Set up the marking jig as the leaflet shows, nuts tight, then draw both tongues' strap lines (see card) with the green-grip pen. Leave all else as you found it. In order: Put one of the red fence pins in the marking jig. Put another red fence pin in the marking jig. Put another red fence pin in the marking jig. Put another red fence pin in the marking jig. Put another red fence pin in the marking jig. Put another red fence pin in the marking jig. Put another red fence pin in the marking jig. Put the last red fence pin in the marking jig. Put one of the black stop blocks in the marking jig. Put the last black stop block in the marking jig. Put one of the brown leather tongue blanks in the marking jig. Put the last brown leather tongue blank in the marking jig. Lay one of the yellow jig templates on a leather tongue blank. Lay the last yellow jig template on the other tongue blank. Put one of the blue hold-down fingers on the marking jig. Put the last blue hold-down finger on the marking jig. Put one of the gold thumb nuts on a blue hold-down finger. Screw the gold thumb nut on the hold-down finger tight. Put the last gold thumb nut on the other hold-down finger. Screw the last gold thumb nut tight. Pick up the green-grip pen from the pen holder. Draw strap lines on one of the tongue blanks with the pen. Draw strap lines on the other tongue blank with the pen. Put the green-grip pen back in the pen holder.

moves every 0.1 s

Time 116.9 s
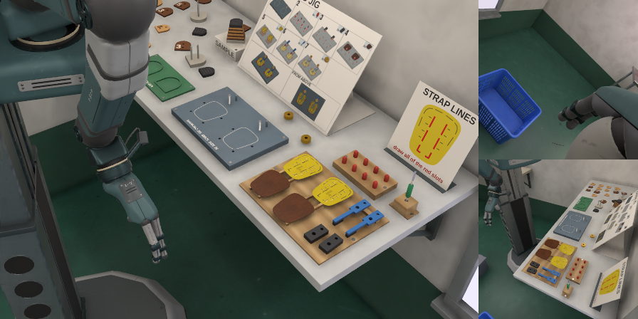C542 R456717432501600500558500419096t515488623i521606624m504606625e461587418

hold
hold
R500501500e501502498
Re502503497
Re502503497
Re502503497
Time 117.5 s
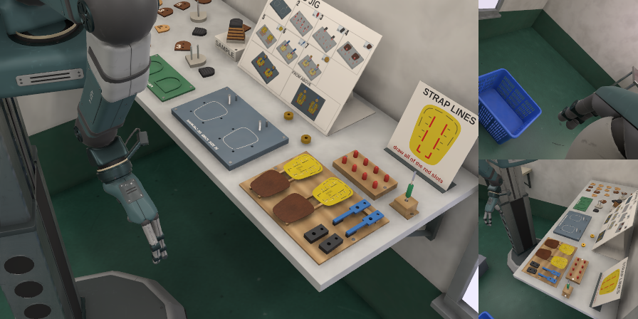C542 R456718432501600500558500419096t515488623i521606624m504606625e461588418

Re502502497
Re502502497
R500500500e502501498
R500499500e501500498
R500499500
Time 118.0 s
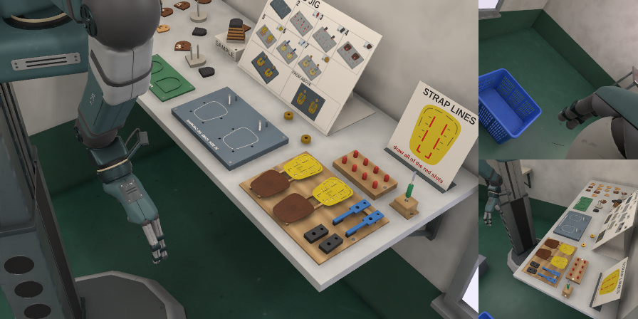C542 R456718432501600500558500419096t515488623i521606624m504606625e462589416

hold
hold
hold
hold
B501500497
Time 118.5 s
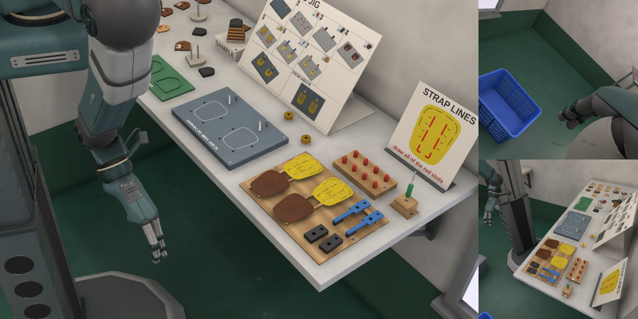C542 R456717432501600500558500419096t515488623i521606624m504606625e462589416

B503500487
B507500470
B511500454
B515499441
R500500499 B516499434
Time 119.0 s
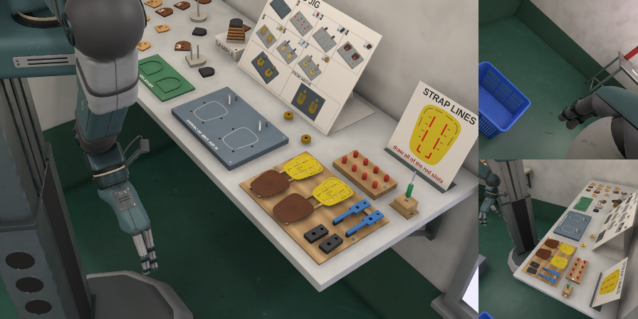C542 R453717426501600500548500412096t515488623i521606624m504606625e458589410

B517499433
B515499438
B513499447
B510500460
B506500477
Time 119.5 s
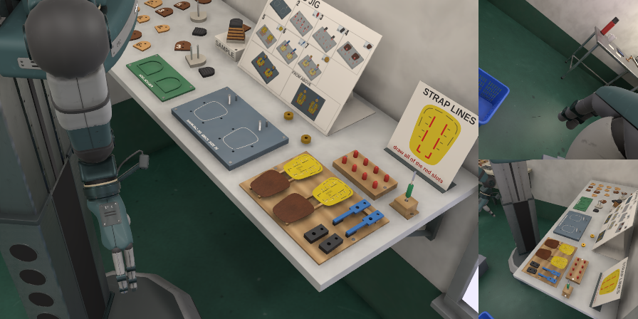C542 R448717416500600500527500404096t515488623i521606624m504606625e449588399

R500500501
hold
hold
hold
hold
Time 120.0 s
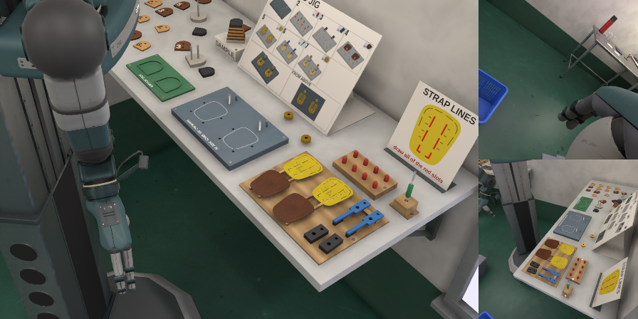C542 R447717416501600500527500404096t515488623i521606624m504606625e448589399

hold
Ri501500500
Ri502500500m501500500
Rm502500500
Rm502500500
hold
Ri501500500
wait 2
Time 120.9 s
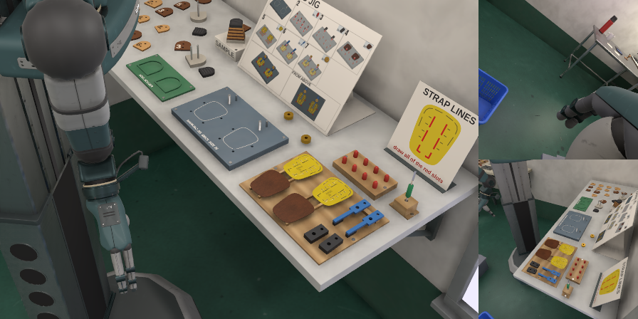C542 R447717416501600500527500404096t515488623i524605624m506606625e448589399

R509501505500496500500t500510501i500486501m500489500
R519502511500491500500t500511501i500485501m500488500
R528503516500487500500t500514501i500487500m500488500
R534503519500484500500t500512500i500489500m500488500
R537503521500482500500t500512500i500488500m500488500
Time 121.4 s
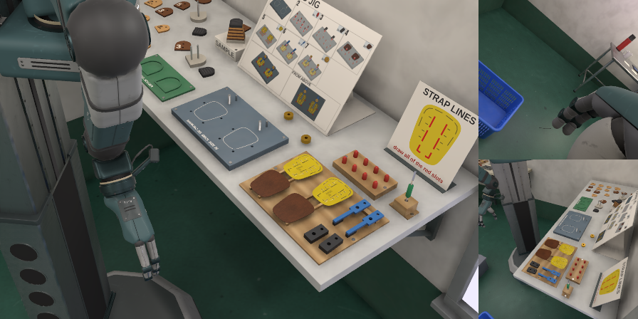C542 R458719422500600500544500410072t515503625i524588625m506592625e462590404

R539504522500481500500t500512500i500488500m500488500
R540504523500481500500t500511500i500488500m500488500
R541503524500481500500t500510500i500488500m500488500
R543503524500481499500t500509500i500488500m500488500
R545504525500482499500t500510500i500494500m500489500
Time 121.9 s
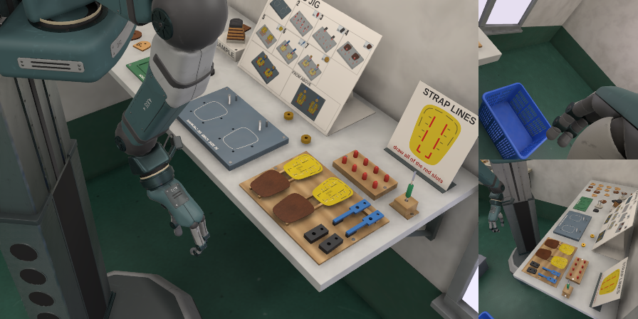C542 R479721433500600500572500431036t515519625i524569626m506572626e486590421

R547504527501482500500t500510500i500496500m500495500
R548504528501482500500t500504500m500496500
R548504529500483500500t500504500
R549504529500484499500t500506499i499496499m500495499
R549505529500485499500t500501500i500499500m500499500
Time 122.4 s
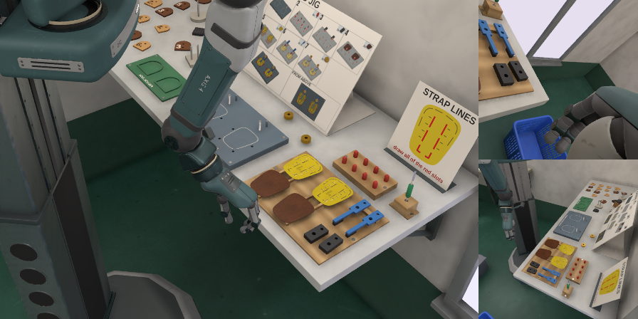C542 R501723446500600500589500455022t515527625i524565626m506565626e501587444

R548505529501486500500t500501500i500501500
R548504529501488500500t500499500
R549503529500489500500
R549504529500489499500
R548504529500490499500
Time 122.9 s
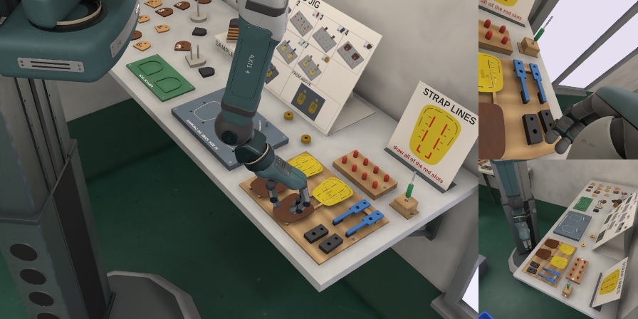C542 R530726462500600500598500479020t515529624i524565625m506564625e507585463

R547504529500491500500
R548504528500492500500
R548504528500493500500
R547504528500493499500
R547504528500493499500
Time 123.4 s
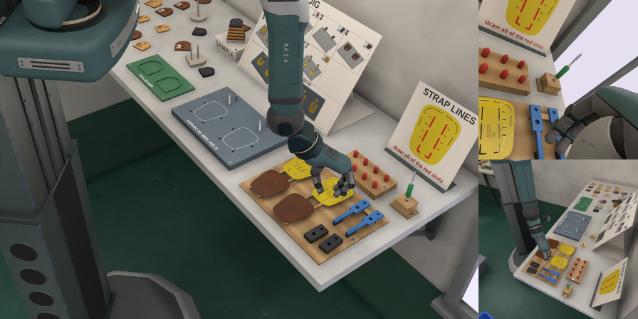C542 R555728477500600500600500494020t515529624i524565625m506564625e509589475

R548504528500494500500
R547504528500495500500
R547504528500495499500
R546504527500495499500
R544504526500496499500
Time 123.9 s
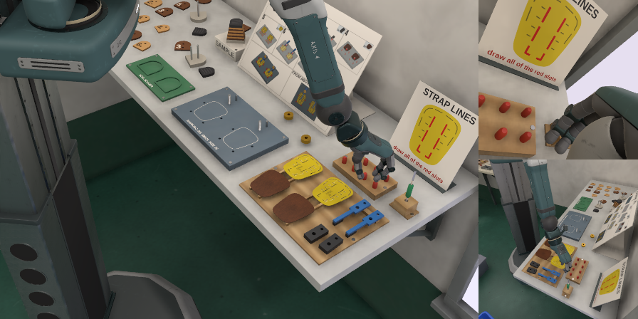C542 R580731491499600500600501505020t515529624i524565625m506564625e510600484

R536503521500497499500
R526502516500498499500
R514501508
R505501503
hold
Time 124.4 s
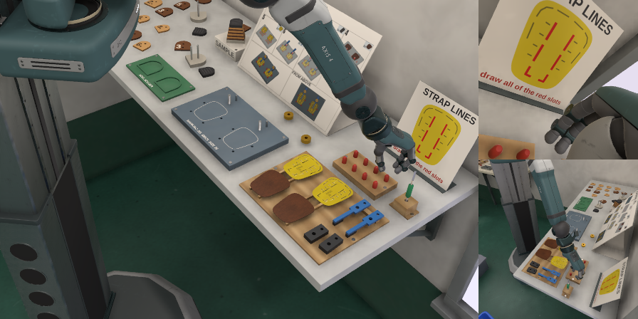C542 R592732498500600500600500508020t515529624i524565625m506564625e509611487

hold
R499500500500500500500
hold
R500503501
R501509504500499500500
R501516505
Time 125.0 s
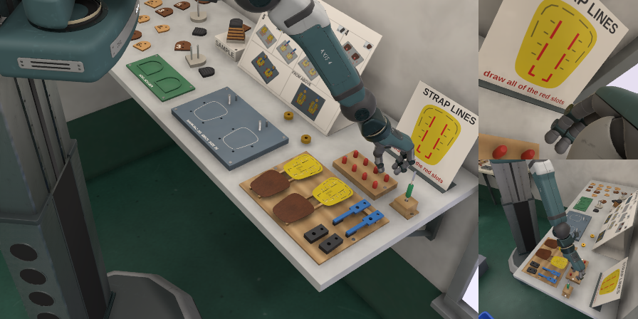C542 R592734499500600500600500509020t515529624i524565625m506564625e508613488

R502520507500498500500
R501520506
R500516503
R500510501500500499500
R500505500
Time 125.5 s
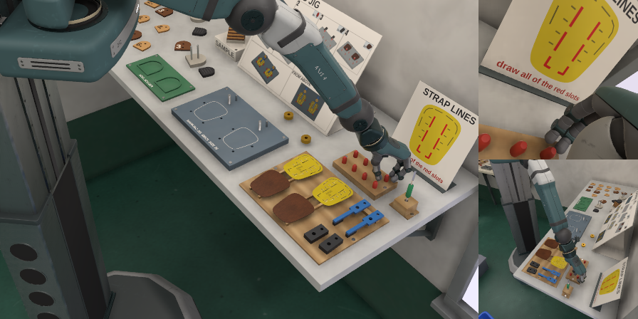C542 R593743501500600500599500510020t515529624i524565625m506564625e505625489

hold
R500499501
R500499501
hold
R501500500
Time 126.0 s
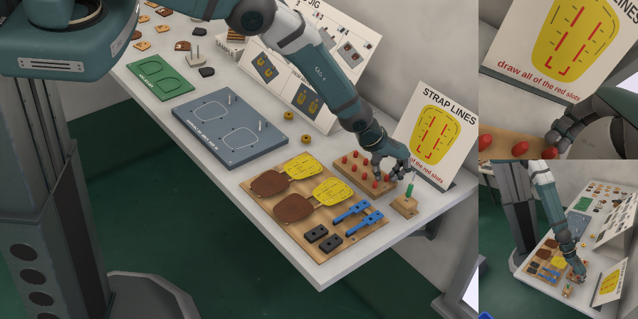C542 R593743502500600500599500510020t515529624i524565625m506564625e505625489

R502500500t500505500i500495500m500495500
hold
Ri500495500m500494500
Rt500504500i500494500m500494500
Rt500504500i500495500m500494500
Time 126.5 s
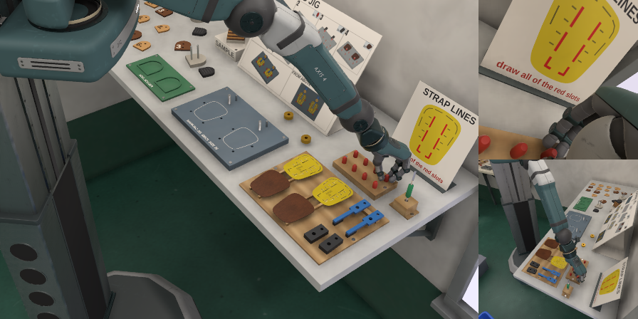C542 R593743502500600500599500510007t515535624i524558626m506557626e505626489

Ri500494500m500494500
Rt499500500i500497500m500499500
Rt500505498i499497498m500498498
Rt501510497i499496498m500497497
Rt502513496i499495498m500495497
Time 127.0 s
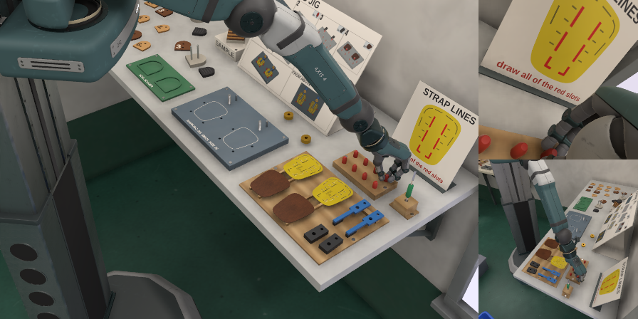C542 R593743502500600500599500510004t515536624i524556625m506555625e505626489

R500498500
R500492500i498494498m500494498
R499484501
R497475503500500500500
R492472506500499500500
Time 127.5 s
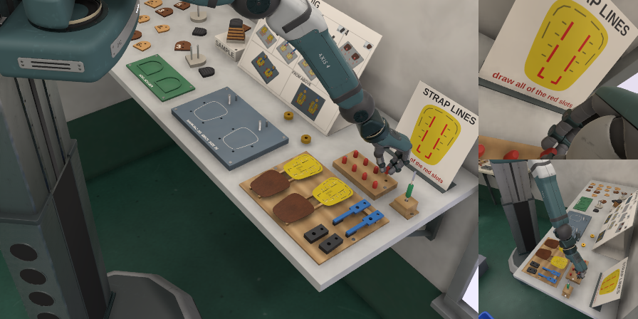C542 R593737502500600500599500510003t516537624i524556626m507554626e507617489

R477480516500497500500
R462492526500494501500
R454498531500493501500
R453500533500493501500
R453500532500492501500
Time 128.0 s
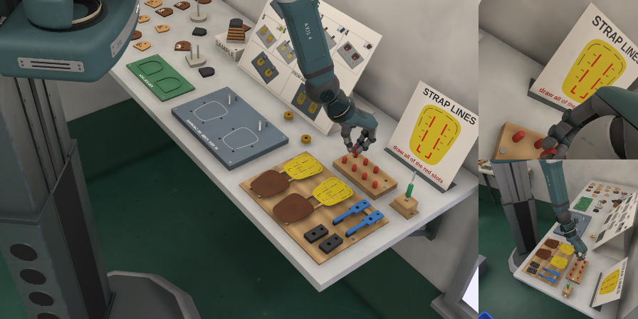C542 R574731515501600500598499520003t516537624i524556626m507554626e508599497

R453501532500492501500
R453501533500492500500
R453500534500491500500
R453500534500490501500
R453500534500490501500
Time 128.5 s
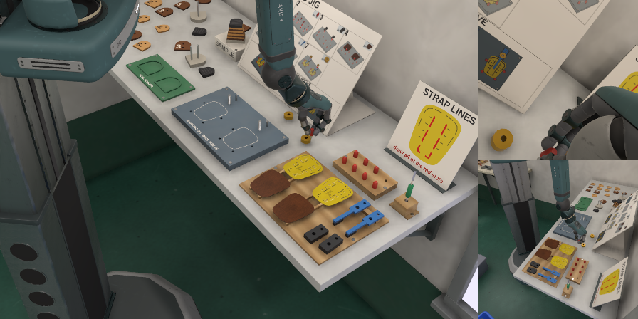C542 R546731533500600500593500538003t516537624i524556626m507554626e504593510

R453500534500490501500
R453500534500489500500
R453500534500488500500t500511496
R452500534500488500500
R452500534500488501500
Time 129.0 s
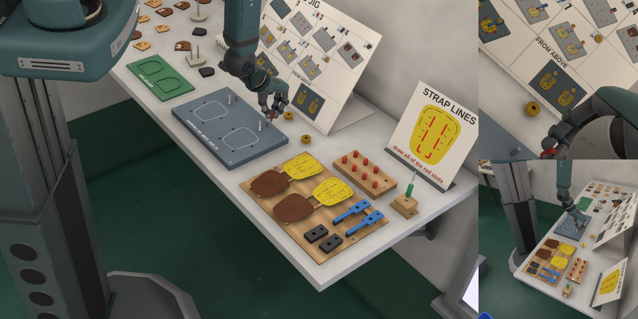C542 R521731550501600499582500557003t516537624i524556626m507554626e496590526

R452500534500487501500
R452500534501487500500
R452500534501487500500
R451500533500486501500
R452500533500486500500
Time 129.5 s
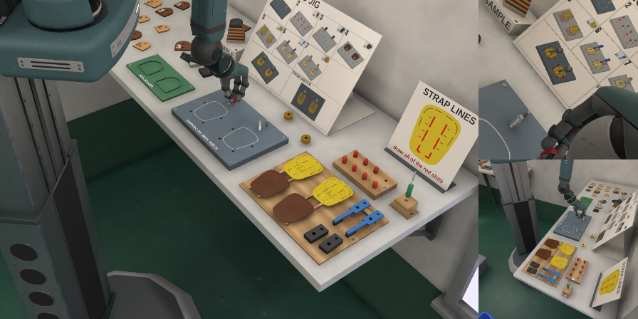C542 R496731567500600500566500575003t516537624i524556626m507554626e483590542

R452500533500486500500
R454501531500487501500
R463506526500489501500
R473512518501492500500
R485516510501496500500
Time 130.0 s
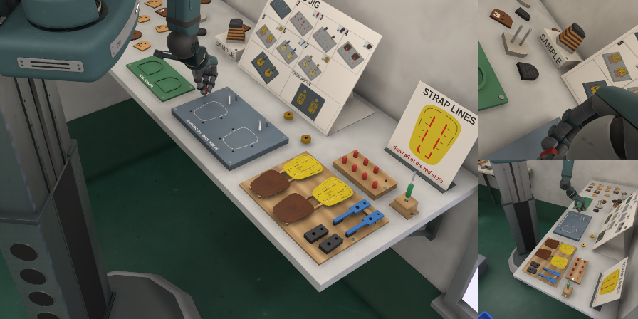C542 R479734579501600500551500586003t516537624i524556626m507554626e468593554

R494516503
R499510501
R499505500
Rt499510497i499494498
hold
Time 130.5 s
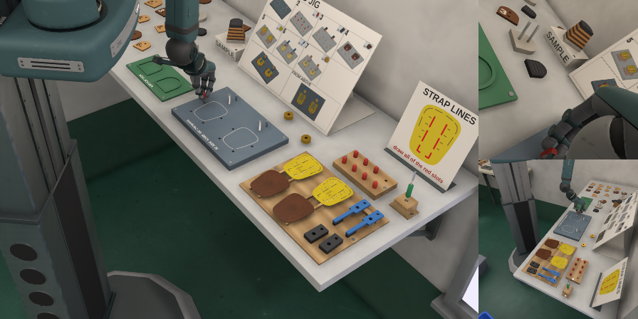C542 R477738580500600500550500587003t516537624i524556626m507554626e467598554

hold
R502503500
R503507501
R502510501
R501510500
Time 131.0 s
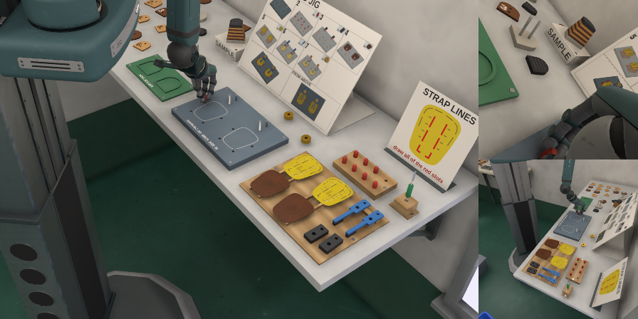C542 R478742580500600500550500587003t515537624i524555626m507554626e467600554

R500507499
hold
hold
Rt500508498i499496499m499496498
Rt500503499i500499499m500499499
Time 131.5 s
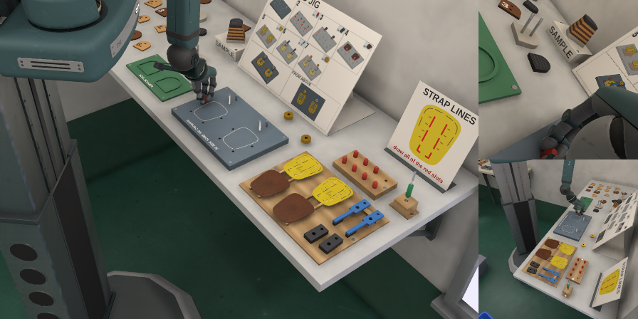C542 R478743580500600500550500587003t515536624i524555626m506554625e467602554

Rt500499500i500501500m500501500
Rt500497500i500503500m500503500
Rt500495500i500505500m500505500
Rt500492500i500510500m500512500
Rt500494500i500507500m500509500
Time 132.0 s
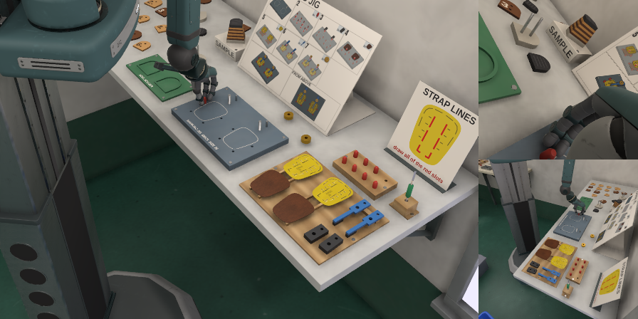C542 R478743580500600500550500587018t515529624i524563625m507563625e467602554

Rt500498500m500505500
hold
hold
R500498500
R500490500
R502482498500501500500
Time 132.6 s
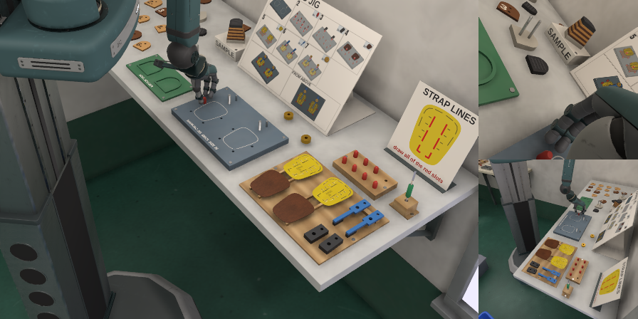C542 R478740580500600500550500587021t515529624i524565626m507565625e468600554

R513479489500505500500
R527482479500509500500
R537490471500512500500
R543497466499514500500
R546499463499514500500
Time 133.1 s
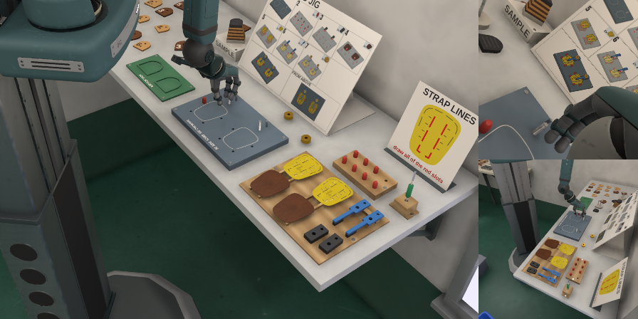C542 R495734567500600500566500575021t515529624i524565626m507565625e479593546

R546500463500515500500
R546500463500515500500
R547500462500514500500
R547499462499513499500
R547500461500513499500
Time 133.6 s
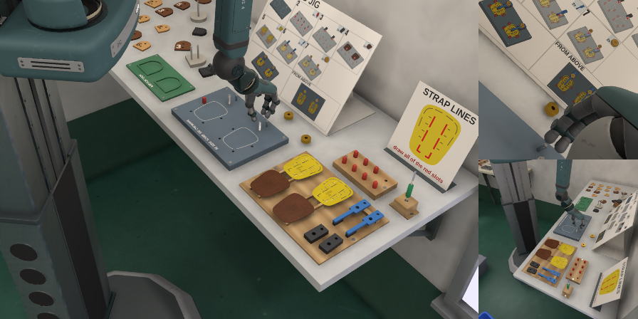C542 R519734548500600500583500556021t515529624i524565626m507565625e494593530

R546500461500513500500
R546500462500513500500
R546499462500512500500
R546499462500512500500
R546499462500511500500
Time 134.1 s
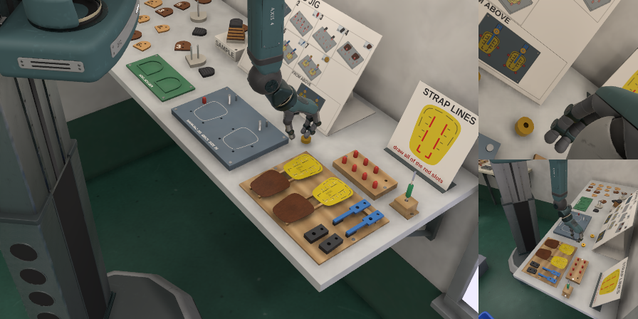C542 R543734529499600500594501535021t515529624i524565626m507565625e504594512

R545500462500510499500
R545500462500510499500
R545500462500510500500
R545499462500509500500
R545499462499508499500
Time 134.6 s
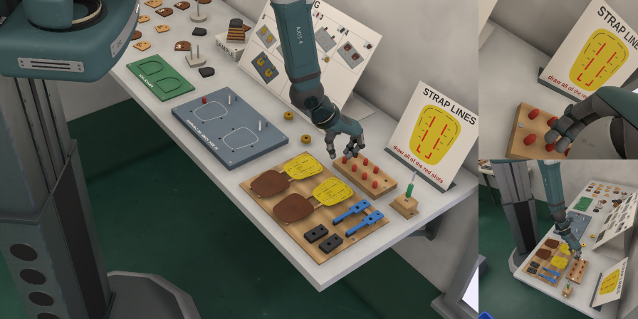C542 R567734510499600500598501517021t515529624i524565626m507565625e508598497

R544499463499508499500
R542501465500507500500
R533510472500506500500
R522519480500504499500
R511521489
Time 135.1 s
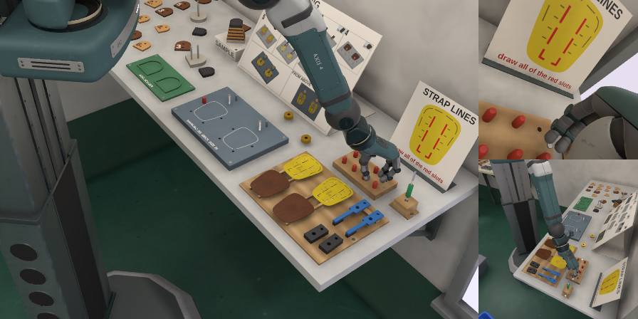C542 R585739496499600500600501507021t515529624i524565626m507565625e509611487

R503517497
R500510499
hold
hold
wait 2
Rt500506500i500494500m500495500
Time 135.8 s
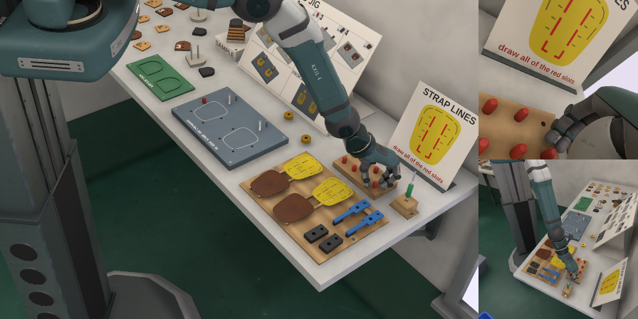C542 R585743496500600500600500507021t515529624i524565626m507565625e508617486

hold
Rt500506500i500494500m500495500
Rt500505500i500494500m500495500
Rt500505500i500494500m500495500
Rt500505500i500494500m500495500
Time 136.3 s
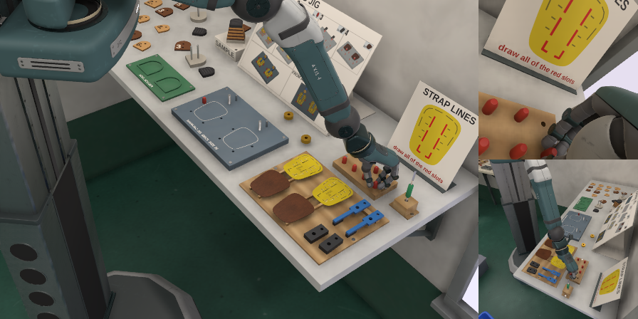C542 R585743496500600500600500507007t515536625i524557626m507558626e508617486

Rt500500499i499499499m500494499
Rt500505498i499496498m500498498
Rt501510497i498495498m499497498
Rt501512497
R500499500t501510497
